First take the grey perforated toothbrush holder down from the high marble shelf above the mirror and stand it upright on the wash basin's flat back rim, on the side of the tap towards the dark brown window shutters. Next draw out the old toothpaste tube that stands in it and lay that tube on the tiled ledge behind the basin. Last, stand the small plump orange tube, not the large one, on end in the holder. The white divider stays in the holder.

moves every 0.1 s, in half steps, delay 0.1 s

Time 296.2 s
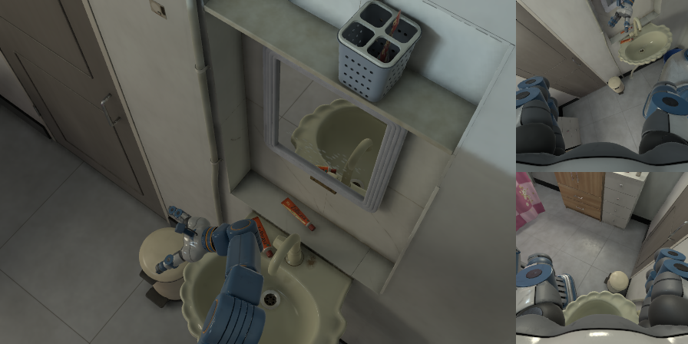C563 R441870391416550519521499598114t500428616i515570617m485570617e484794321 L333790304552553567556538426115t500572616i515429617m485429617e340795208

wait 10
R500496500 L500496500
R500488500e500488500 L500488500e500488500
R500476500e500474500 L500476500e500474500
R500464500e501464502 L500464500e499464498
R500456500e499458498 L499456498e500458500
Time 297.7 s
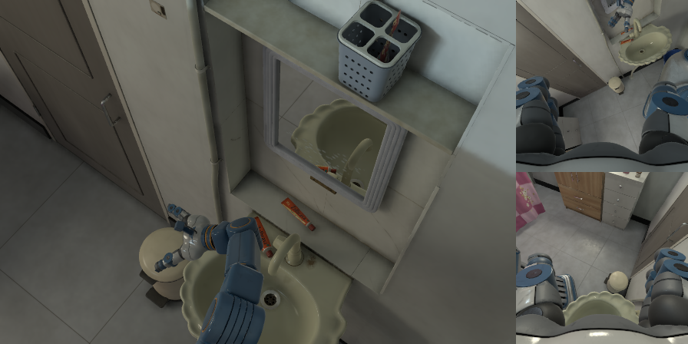C563 R441866391416550519521499598114t500428616i515570617m485570617e484791320 L333786304552553567556538426115t500572616i515429617m485429617e340792208

R500446500e498454494 L499446498e500454504
R499450498e498456496 L500452500e499456503
R499456498e499458498 L500456500e500458500
R500462500e501460502 L500460500e500460500
R502460499e501460502 L500460500e500460500
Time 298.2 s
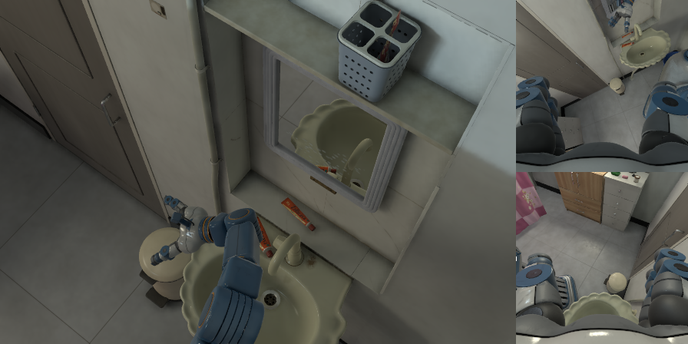C563 R441853390416550519521499598114t500428616i515570617m485570617e483779320 L332773304552553567556538427115t500572616i515429617m485429617e340781209

R502458499e500460500 L500460500e500460500
R500460500e500460500 L502460499e500460500
R500460500e501460502 L502460499e500460500
R500460500e501460502 L500460500e500460500
R500460500e500460500 L500460500e500460500
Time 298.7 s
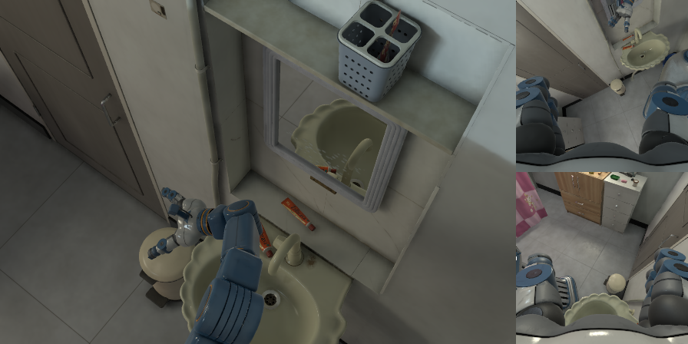C563 R441842390416550519521499598114t500428616i515570617m485570617e483768320 L333762304552553567556538426115t500572616i515429617m485429617e340770209

R500462500e500460500 L499460498e500460500
R500460500e500460500 L499460498e500460500
R499458498e500460500 L500460500e500460500
R499460498e500460500 L500460500e500460500
R500462500e501460502 L500462500e500460500
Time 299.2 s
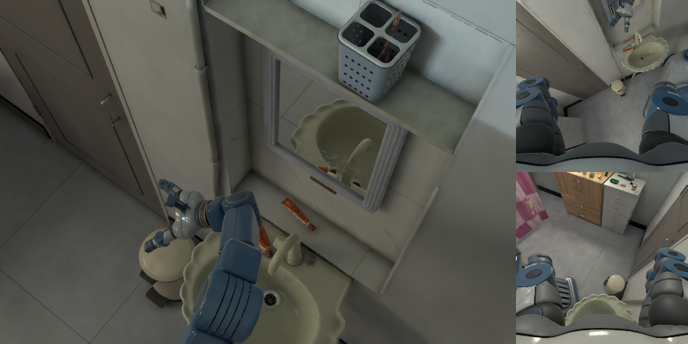C563 R441831390416550519521499598114t500428616i515570617m485570617e483757320 L333751304552553567556538426115t500572616i515429617m485429617e340759209

R500468500e502464506 L500468500e500462496
R500478500e502472506 L500478500e500470496
R500490500
hold
hold
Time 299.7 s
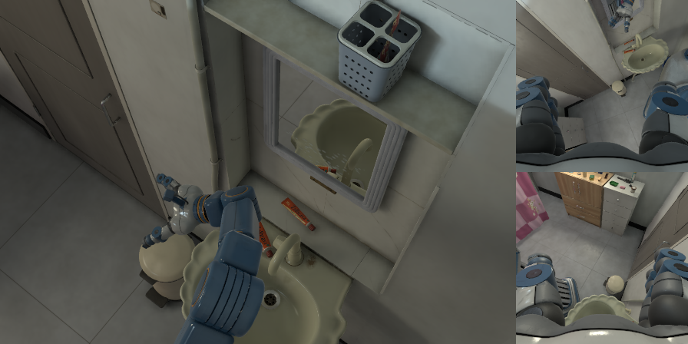C563 R441826391416550519521499598114t500428616i515570617m485570617e484749321 L333745304552553567556538427115t500572616i515429617m485429617e340750208

hold
hold
R508490503503506501500
R519480509503514501500
R530468514503524503500
R537460517505530502500 L501498497
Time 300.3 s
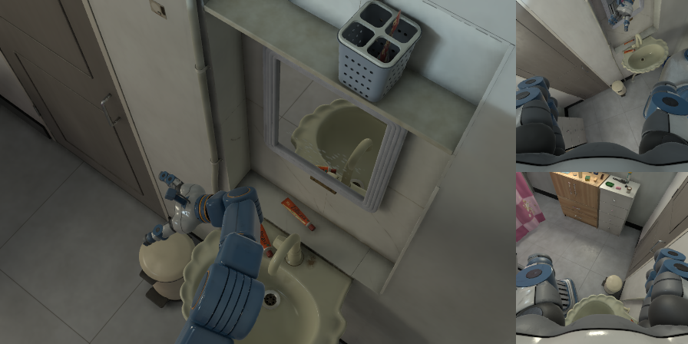C563 R443824392416549524526498597114t500428616i515570617m485570617e484748319 L333745304552553567556538426115t500572616i515429617m485429617e340750208

R543456519508534503500
R543454521508536503500
R546450522508538503500
R547450519508538503500
R546448517506538504500
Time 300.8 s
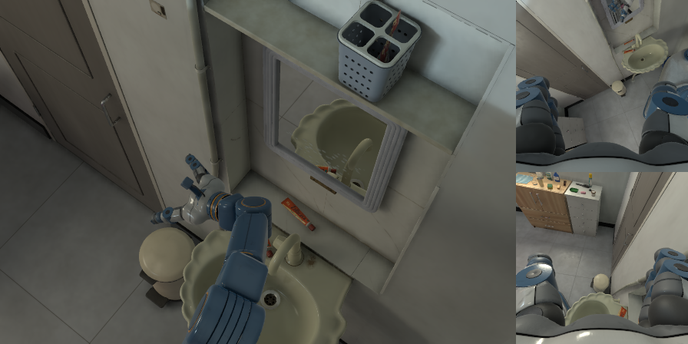C563 R454812397427545552555493583114t500428616i515570617m485570617e484741307 L333745304552553567556538426115t500572616i515429617m485429617e340750208

R547446515506536504500
R548446512508536503500
R550444511507538501500
R552442511507538501500
R553440508508536503500
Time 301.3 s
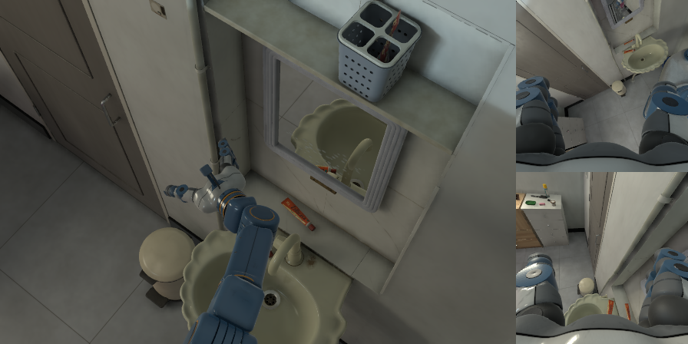C563 R467797401449539577581491558114t500428616i515570617m485570617e481735295 L333745304552553567556538426115t500572616i515429617m485429617e340750208

R554438504508536503500
R555436503508536503500
R555436501507538501500
R556434498505538502500
R559432495506536504500
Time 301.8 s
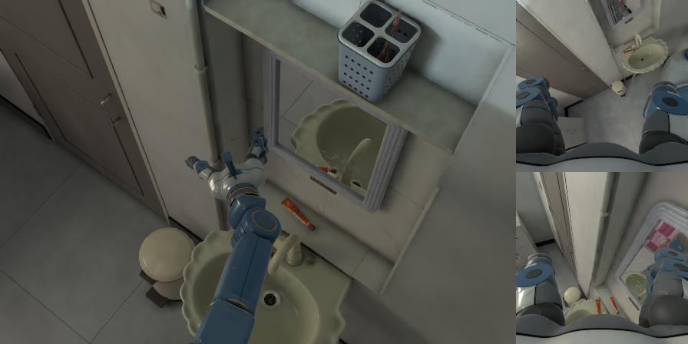C563 R482781403478532592596490526114t500428616i515570617m485570617e476732284 L333745304552553567556538426115t500572616i515429617m485429617e340750208

R560430494508536503500
R560428494507538501500
R560428494507538501500
R553436493507532501500
R549444492505528502500
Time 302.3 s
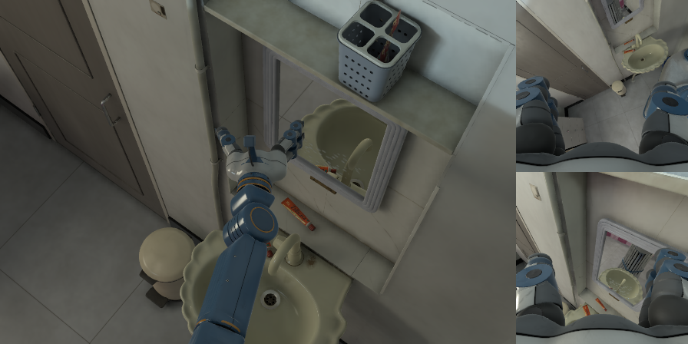C563 R498762401510526596599492491114t500428616i515570617m485570617e473730276 L333745304552553567556538426115t500572616i515429617m485429617e340750208

R547444493504528500500
R546444491506528500500
R546446491507528501500
R551440492505530502500e453490526
R556432489507534501500e455494532
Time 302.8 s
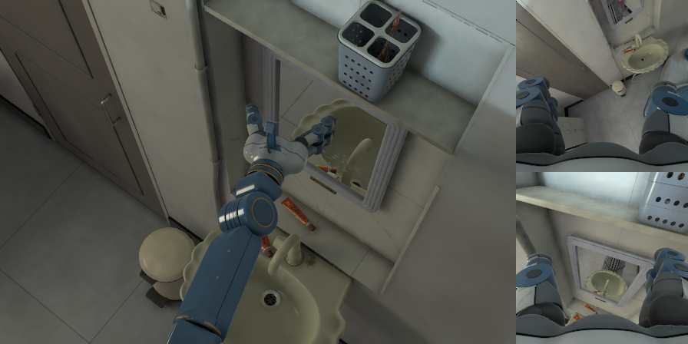C563 R511747399535522591594495466114t500428616i515570617m485570617e464728278 L333745304552553567556538427115t500572616i515429617m485429617e340750208

R563428489507536501500e460496539
R558434489507534501500e473500539
R546448491505526502500e483502533
R532462493503518501500
R517478495503512501500
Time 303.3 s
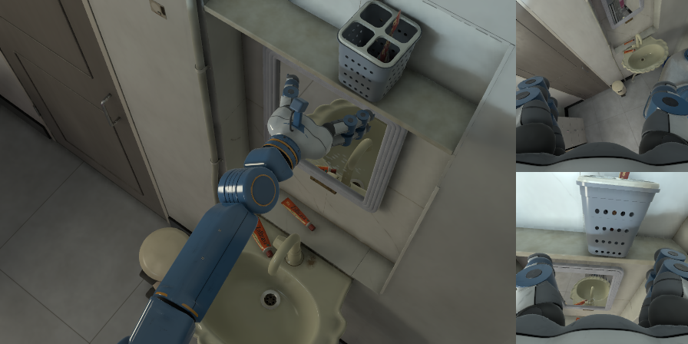C563 R525730397559518579580499440114t500428616i515570617m485570617e456727287 L333745304552553567556538427115t500572616i515429617m485429617e340750208

R507490497
hold
hold
hold
hold
Re514500492
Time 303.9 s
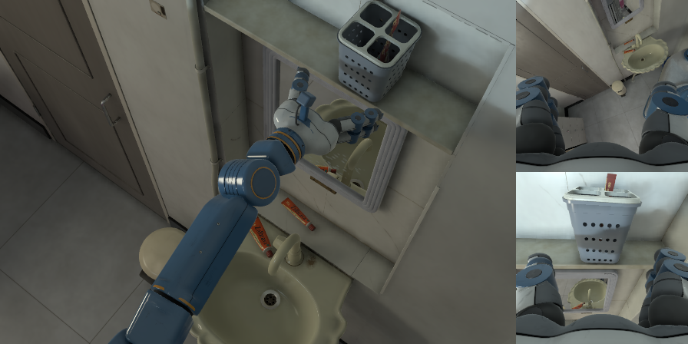C563 R528727397563517575577500436114t500428616i515570617m485570617e455727289 L333745304552553567556538426115t500572616i515429617m485429617e340750208

Re522500486
Re525502487
Re525502487
Re525504487
R500500500e526504489
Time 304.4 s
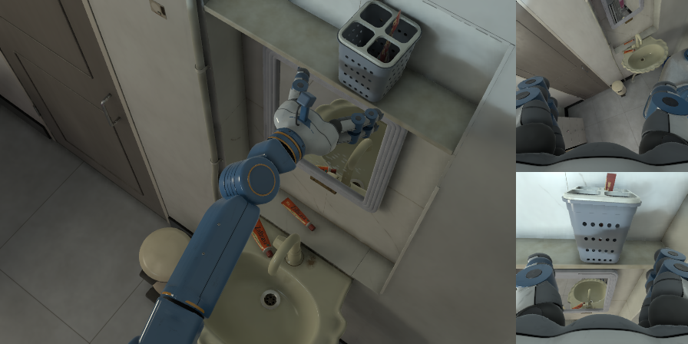C563 R528727397563517576577500436114t500428616i515570617m485570617e460727286 L333745304552553567556538426115t500572616i515429617m485429617e340750208

Re524504490
R505498507
R514496518e545512509
R523494529
R527496539
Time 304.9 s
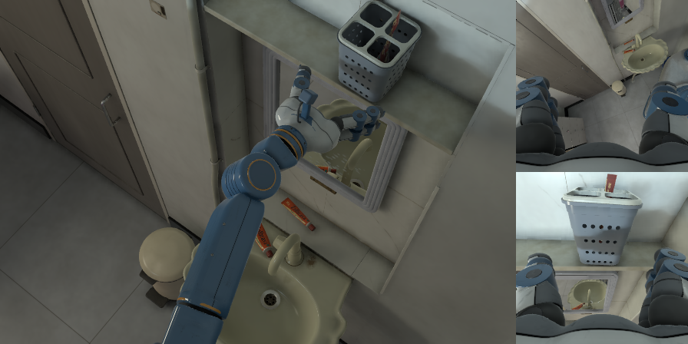C563 R529727398563517575577500436114t500428616i515570617m485570617e469729286 L332745304552553567556538426115t500572616i515429617m485429617e340750208

R529496538
R527496532
R525498529
R522498527
R522498526
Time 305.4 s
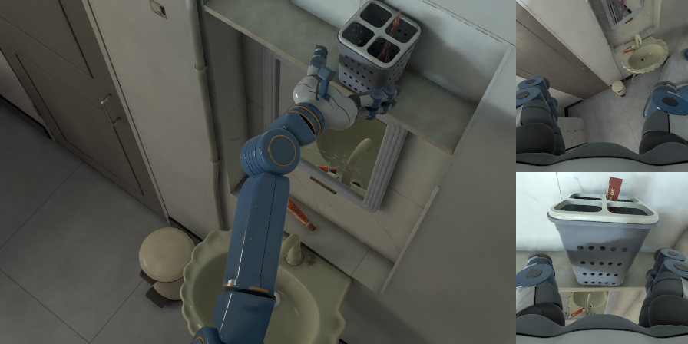C563 R536726408563518575577500436114t500428616i515570617m485570617e486738294 L333745304552553567556538426115t500572616i515429617m485429617e340750208

R520500522
R513500516
R505498507
hold
hold
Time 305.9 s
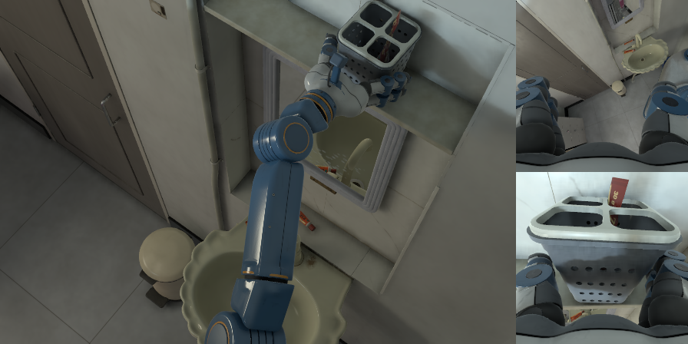C563 R540726413563518576577500436114t500428616i515570617m485570617e491743301 L333745304552553567556538426115t500572616i515429617m485429617e340750208

hold
hold
Rt500501500i500497500m500497500
Rt500505500i500495500m500495500
hold
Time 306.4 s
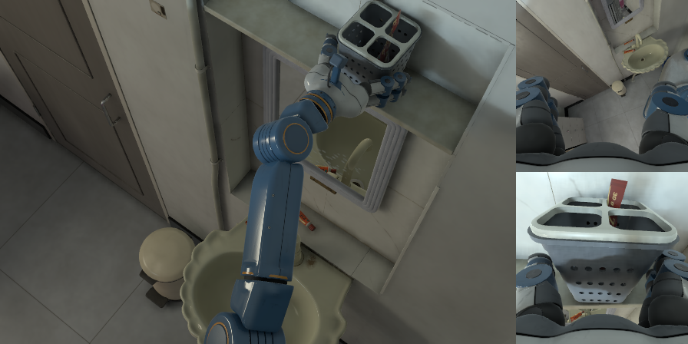C563 R540726413563517576577500436114t500429616i515570618m485570618e491743301 L333745304552553567556538426115t500572616i515429617m485429617e340750208

Rt500504500i500496500m500496500
R500500500t500504500i500496500m500496500
Rt500504500i500496500m500496500
Rt500504500i500496500m500496500
Rt500504500i500496500m500496500
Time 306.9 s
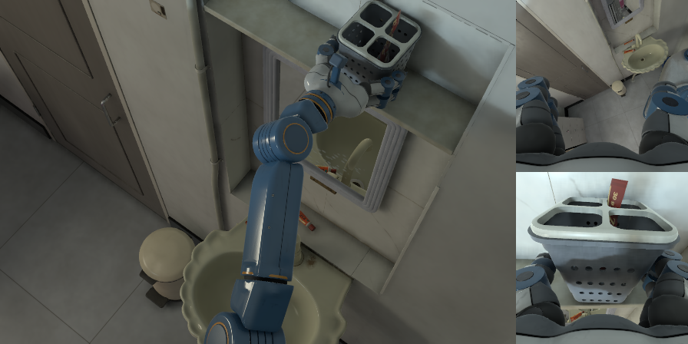C563 R540726413563517576577500436103t500436616i515562618m485562618e491743301 L333745304552553567556538426115t500572616i515429617m485429617e340750208

Rt500504500
Rt500499500i500502500m500496500
hold
Rm500496500
Rt500506501i500495501m500498501
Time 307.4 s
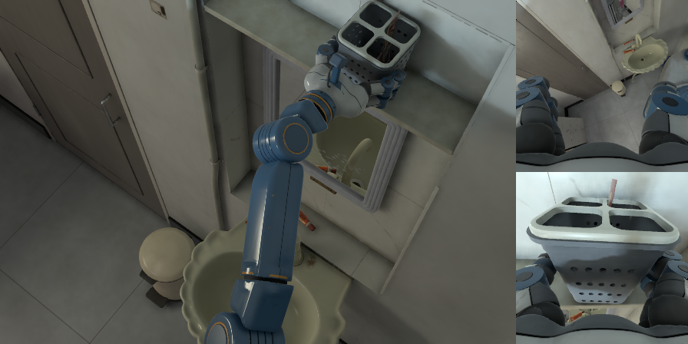C563 R540726413563517576577500436100t500437616i515562618m485558618e491743301 L333745304552553567556538426115t500572616i515429617m485429617e340750208

Rt500514502i500490501m500494501
Rt500519501i500486501m500490501
Rt500515501m500488501
Rt500514501i500487501m500487501e487490499
Ri500486502e478486500
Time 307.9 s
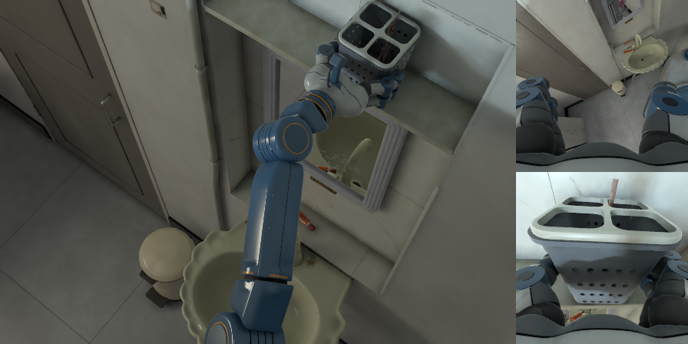C563 R540726413563517576577500436093t500443617i515560618m485558618e491743301 L333745304552553567556538426115t500572616i515429617m485429617e340750208

hold
R499498498499500498500e485492500
Re481490501
R499492498
R499482498
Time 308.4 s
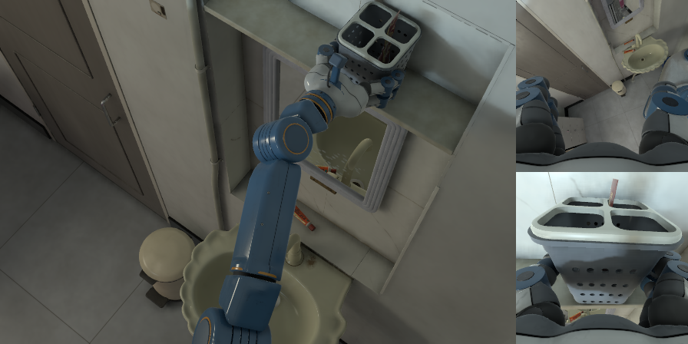C563 R540726413563517576577499436093t500443617i515560618m485558618e486740301 L333745304552553567556538426115t500572616i515429617m485429617e340750208

R492478490
R479482476
R465486458
R453490446
R448494439
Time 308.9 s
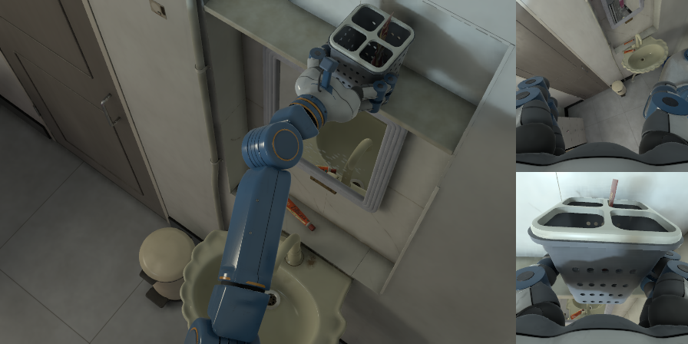C563 R535722407563517576577499436093t500443617i515560618m485558618e482736296 L333745304552553567556538426115t500572616i515429617m485429617e340750208

R448498439
R452502442
R453508444
R465530452
R482562468500502500500
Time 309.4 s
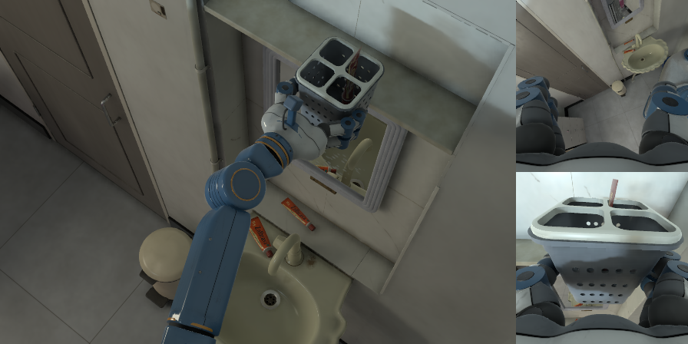C563 R522723391563517576577500436093t500443617i515560618m485558618e466728278 L333745304552553567556538426115t500572616i515429617m485429617e340750208

R498586486
R509600496498502501500
R513604499499504503500e507500506
R514604498501504502500
R512602497
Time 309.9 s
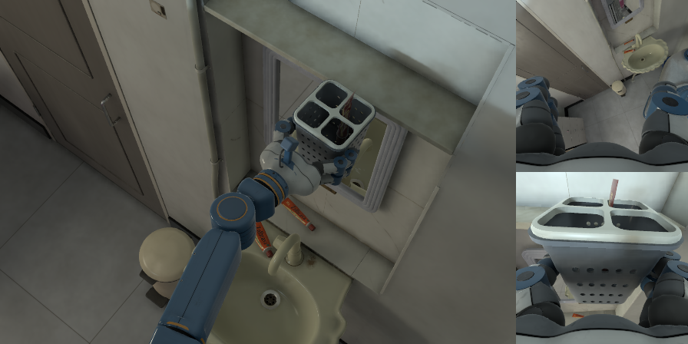C563 R522748387565518574575499434093t500443617i515560618m485558618e459727275 L333745304552553567556538426115t500572616i515429617m485429617e340750208

R513602495500502500500
R512600497
R511600500500504500500
R511602500
R513602499
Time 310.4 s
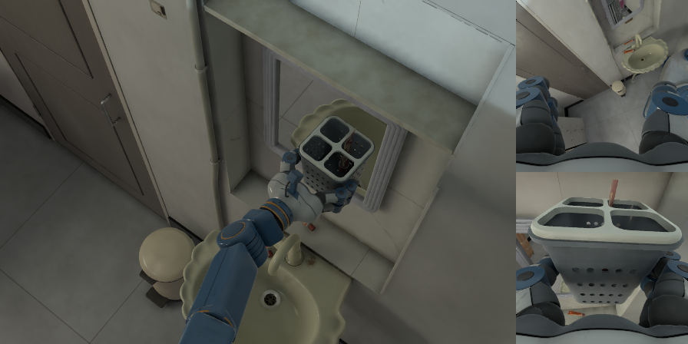C563 R525776386567518572573500432093t500443617i515560618m485558618e470729280 L333745304552553567556538426115t500572616i515429617m485429617e340750208

R512600497502502499500
R513600495502504499500
R512602497500504500500
R513602499
R512604497500502500500e565554551
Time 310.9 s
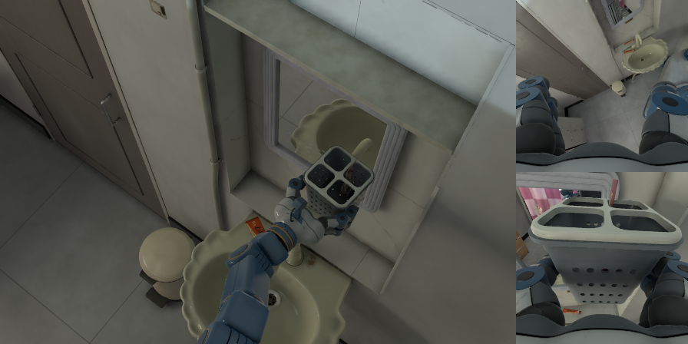C563 R529804386569517571572500430093t500443617i515560618m485558618e484737294 L333745304552553567556538426115t500572616i515429617m485429617e340750208

R514602496500504500500
R514602496
R512602497499502498500
R511602495500502500500
R511602495500502500500
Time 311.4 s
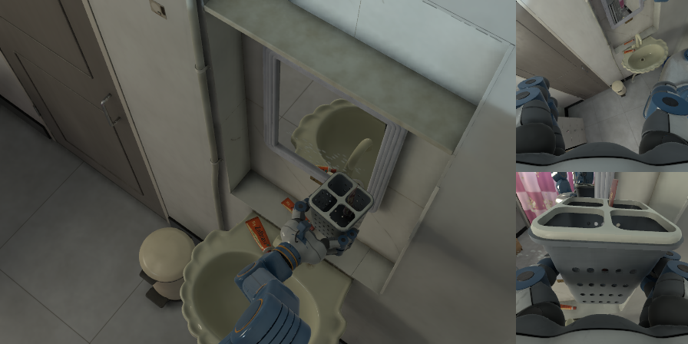C563 R532832385571517569570499429093t500443617i515560618m485558618e501754308 L333745304552553567556538426115t500572616i515429617m485429617e340750208

R512596497500502500500
R509586496500504500500
R507568497
R506548498
R504526498
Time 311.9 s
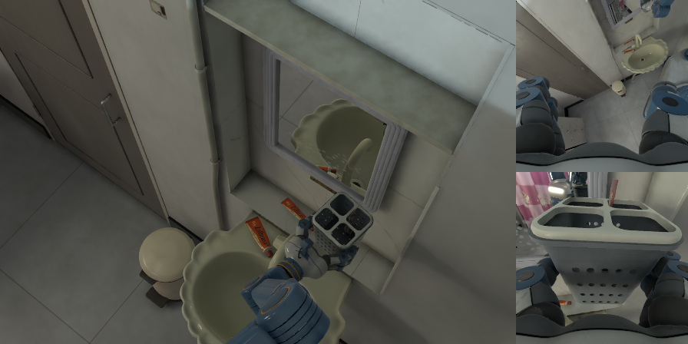C563 R535855385572517567568500427093t500443617i515560618m485558618e510775318 L333745304552553567556538426115t500572616i515429617m485429617e340750208

hold
hold
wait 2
R500500500
R500504500e505508496 L500504500
R500510500e505514496 L500510500e500510500
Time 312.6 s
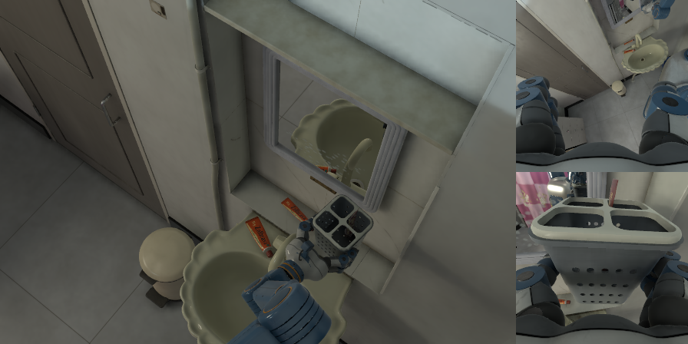C563 R535857385572517567568500427093t500443617i515560618m485558618e511778319 L333745304552553567556538426115t500572616i515429617m485429617e340750208

R499516498e501520497 L499516498e500518500
R498522501e500524500 L499524498e500526500
R500530500e500532500 L500532500e500532500
R500536500e500538500 L500538500e500538500
R500544500e501544502 L500544500e500542500
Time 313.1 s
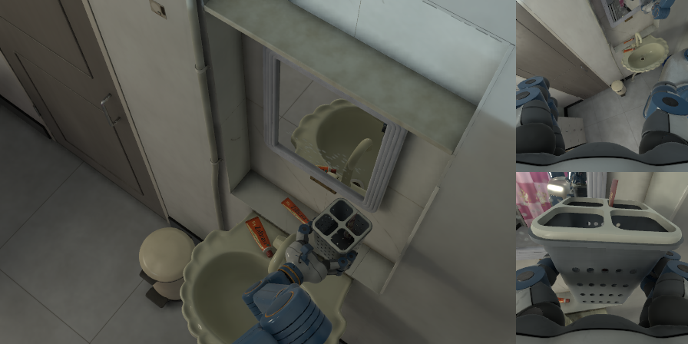C563 R535863385572517567568500427093t500443617i515560618m485558618e512784319 L333751304552553567556538426115t500572616i515429617m485429617e340756208

R500550500e502550504 L500550500e501544497
R500548500e502550504 L499548498e501544497
R499542498e500542500 L499542498e500542500
R497540499e500542500 L498542501e500542500
R498540501e500542500 L498542501e500542500
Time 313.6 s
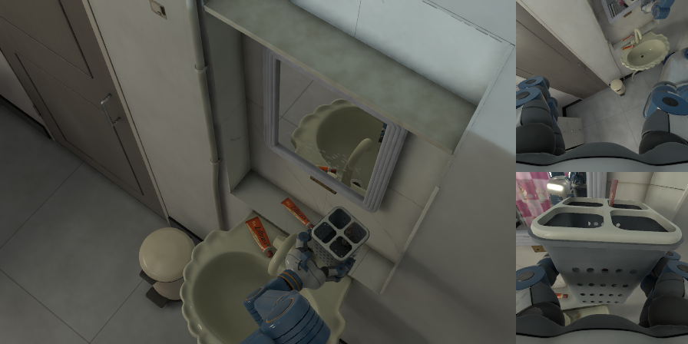C563 R535876385572517567568500427093t500443617i515560618m485558618e512796319 L333763304552553567556538426115t500572616i515429617m485429617e340768207

R500540500e500542500 L500540500e500542500
R500542500e500542500 L500540500e500542500
R500540500t500512501i500485502e500540500 L500540500e500542500
R500540500e500542500 L499540498e500542500
R499542498e500542500 L499542498e500542500
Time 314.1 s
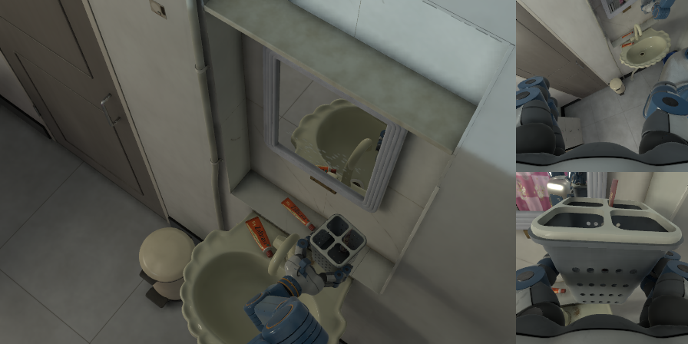C563 R535887385572517567568500427093t500443617i515560618m485558618e512808319 L333775304552553567556538427115t500572616i515429617m485429617e340779207

R499540498e500542500 L500542500e500542500
R500538500e500540500 L500540500e500540500
R500538500e500538500 L500538500e500538500
R500538500e500540500 L499538498e500538500
R500538500e500538500 L499538498e500540500
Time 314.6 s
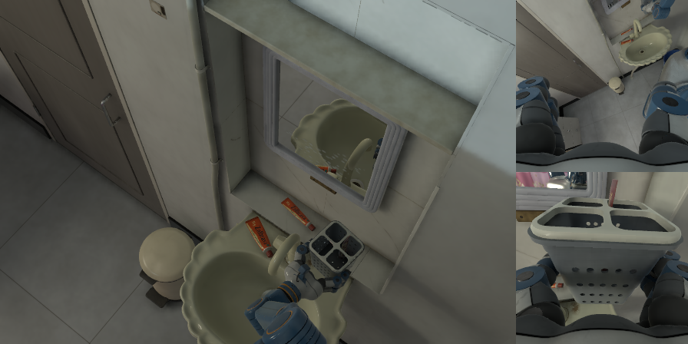C563 R535899385572517567568500427093t500442617i515560618m485557618e512819319 L333786304552553567556538426115t500572616i515429617m485429617e340790207

R500538500e500538500 L500538500e500540500
R500538500e500538500 L500538500e501540502
R500540500e500542500 L500542500e500542500
R499544498e500544500 L500544500e500542500
R499540498e500542500 L500540500e500542500
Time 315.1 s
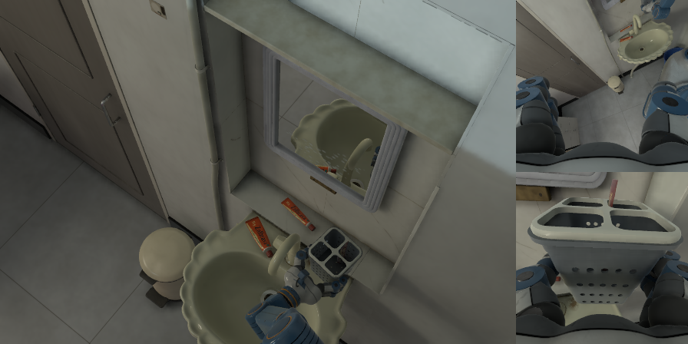C563 R535910385572517567568500427093t500442617i515560618m485557618e512830319 L333797304552553567556538426115t500572616i515429617m485429617e340801207

R500540500e500542500 L499540498e500542500
R500540500e500542500 L499542498e500542500
R500542500e500542500 L500542500e500542500
R500540500e500542500 L500540500e500542500
R500538500e500540500 L500540500e500540500
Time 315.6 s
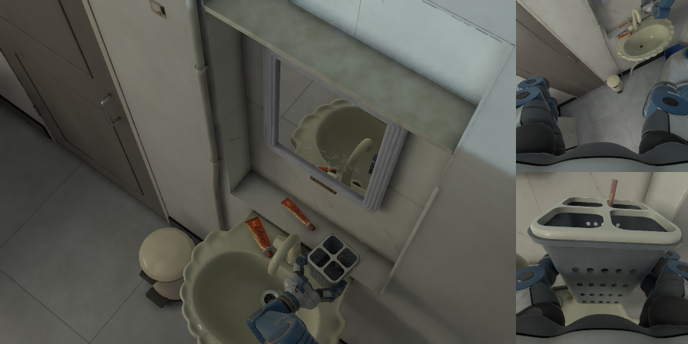C563 R535921385572517567568500427093t500442617i515560618m485557618e512842319 L333809304552553567556538426115t500572616i515429617m485429617e340813207

R499538498e500538500 L500538500e500540500
R499538498e500540500 L499540498e500540500
R500538500e500540500 L499540498e500540500
R500540500e500540500 L500540500e500540500
R500540500e500542500 L500540500e500540500
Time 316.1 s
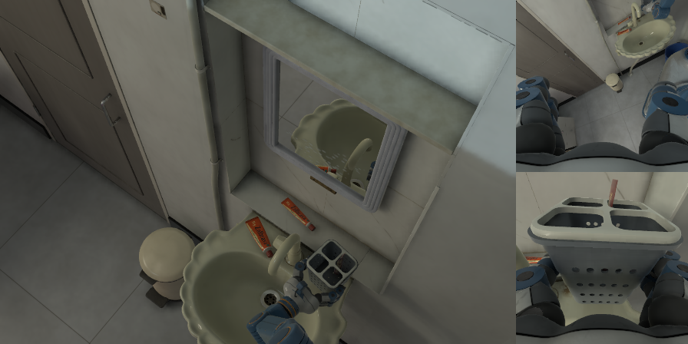C563 R535932384572517567568500427093t500442617i515560618m485557618e512853319 L333820304552553567556538426115t500572616i515429617m485429617e340824207

R500538500e500540500 L500538500e500540500
R500536500e500536500 L500536500e501538502
R500532500e497532499 L500532500e501538502
R500524500e497526497 L499524498e500534504
R500516500e499518498 L499516498e499522503
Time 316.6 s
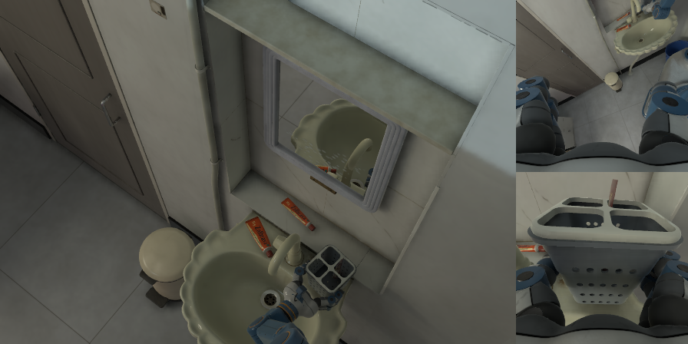C563 R535942385572517567568500427093t500442617i515560618m485557618e512863319 L333830304552553567556538427115t500572616i515429617m485429617e340835208

R500508500e500510500 L500510500e500510500
hold
hold
hold
R497510499
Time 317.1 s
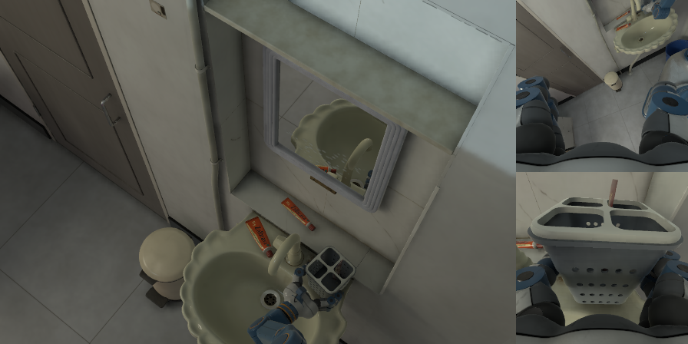C563 R535945385572517567568500427093t500442617i515560618m485557618e511865319 L333832304552553567556538426115t500572616i515429617m485429617e340838208

R495518498
R495516498
R497510499
R498508501
R500508500
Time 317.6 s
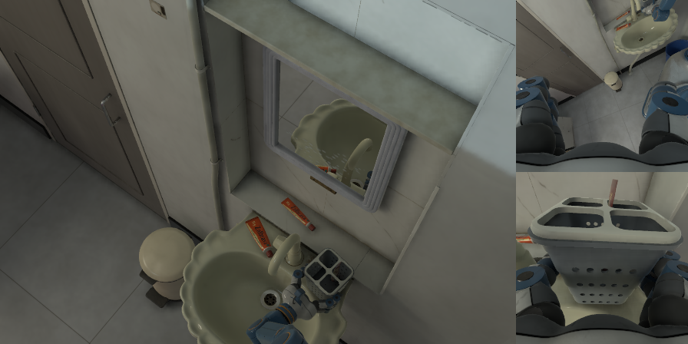C563 R534948384572517567568500427093t500442617i515560618m485557618e512868320 L333832304552553567556538426115t500572616i515429617m485429617e340838208

R500506500
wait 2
Rt500506501i500492501m500493501
Rt500501500i500499500m500499500
Rt500499500i500501500m500501500
Rt500499500i500502500m500502500
Rt500498500m500502500
Rt500498501i500502501m500503501
Rt500490500i500507500m500509500
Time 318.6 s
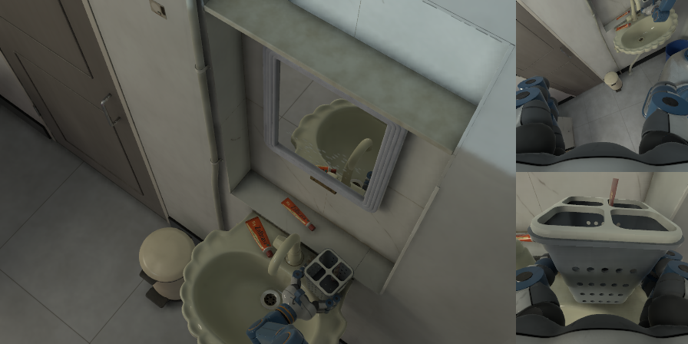C563 R534949384572517567568500427098t500440616i515562618m485560618e512869320 L332832304552553567556538426115t500572616i515429617m485429617e340838208

Rt500490500i500508500m500509500
Rm500507499
Rt500496499i500502500
R493498494
R483498485
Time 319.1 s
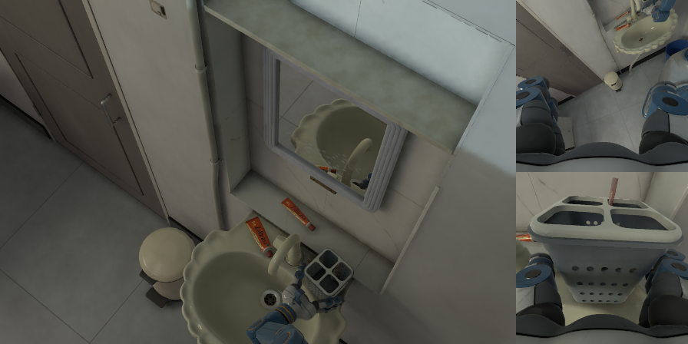C563 R534949384572517567568500427114t500429616i515572617m485570618e512869320 L333832304552553567556538426115t500572616i515429617m485429617e340838208

R475492476
R468484470
R468470470
R475450478501502502500
R483438485
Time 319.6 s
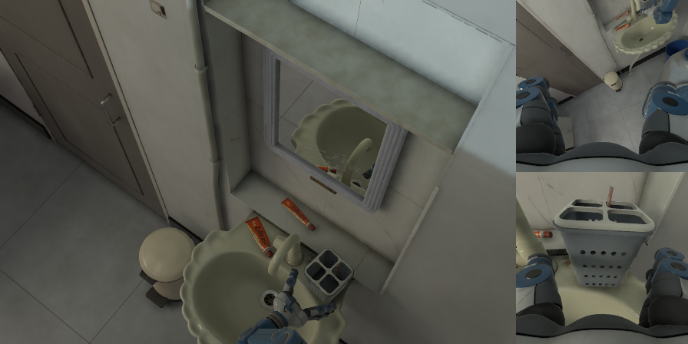C563 R527945378572517567568500427114t500428616i515571618m485570617e511866319 L333832304552553567556538426115t500572616i515429617m485429617e340838208

R489438489
R492450492
R496464495
R497480499
R499492498
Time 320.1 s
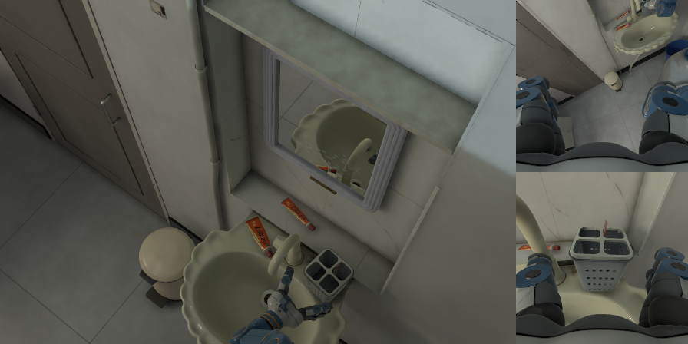C563 R524931375572518567568500426114t500428616i515571618m485570617e506852313 L333832304552553567556538426115t500572616i515429617m485429617e340838208

hold
R500500500
hold
R501498502498498501500t500504500i500494500m500494500
R503494501492496501500t500511500i500488500m500489500
R506488500482494503500t500512500i500489499m500488500
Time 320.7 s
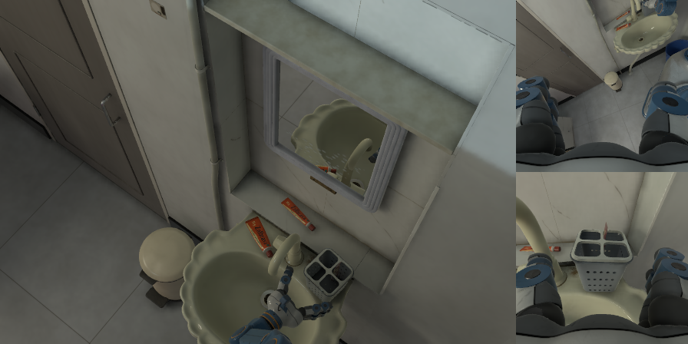C563 R524930375572518567568500427114t500429616i515569618m485569618e506850313 L333832304552553567556538426115t500572616i515429617m485429617e340838208

R506484500474492505500t500511500i500491499m500489500
R507480501470490506500t500510499i500491499m500489499 L499500498
R510480502468490507500t500511500i500489500m500489500
R514482507466490506500t500511499i500489499m500489498
R518484512466488506500t500511496i500489496m500488495
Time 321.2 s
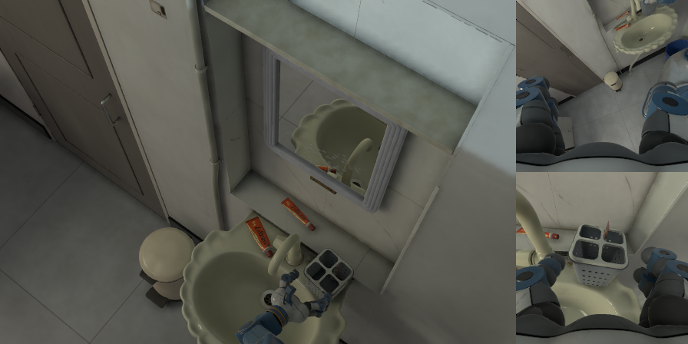C563 R526926376566537566574486434084t500446616i515553618m485551617e498838305 L333832304552553567556538426115t500572616i515429617m485429617e340838208

R523486519466486506500t500511494i500488494m500488493
R527490523468484507500t500513493i500487493m500488494
R529492527468484507500t500512495i500488495m500488496
R531494528466484508500t500512497i500488497m500488498
R529496529470486506500t500510498i500489499m500490499
